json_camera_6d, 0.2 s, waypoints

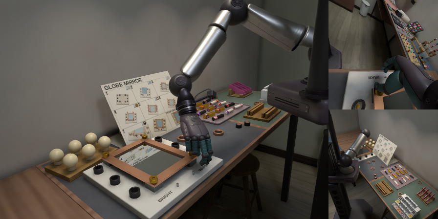R 113 147 731, 6 95 31, 29 28 -92, 42, tips 21 18 125, 24 75 125, 6 75 125, -10 40 66, -21 39 60. Base. Camera 436, -6 -95 -31
{"arm": {"position": [0.113, 0.147, 0.731], "rotation": [0.955, -0.148, 0.258, 0.291, 0.277, -0.916], "gripper": 0.042, "thumb": [0.021, 0.018, 0.125], "index": [0.024, 0.075, 0.125], "middle": [0.006, 0.075, 0.125], "ring": [-0.010, 0.040, 0.066], "little": [-0.021, 0.039, 0.060]}, "base": [0.000, 0.000, 0.000]}

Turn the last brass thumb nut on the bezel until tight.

{"arm": {"position": [0.088, 0.150, 0.728], "rotation": [0.954, -0.144, 0.262, 0.293, 0.277, -0.915], "gripper": 0.037, "thumb": [0.013, 0.023, 0.124], "index": [0.024, 0.074, 0.125], "middle": [0.006, 0.075, 0.125], "ring": [-0.010, 0.040, 0.066], "little": [-0.021, 0.039, 0.060]}, "base": [0.000, 0.000, 0.000]}
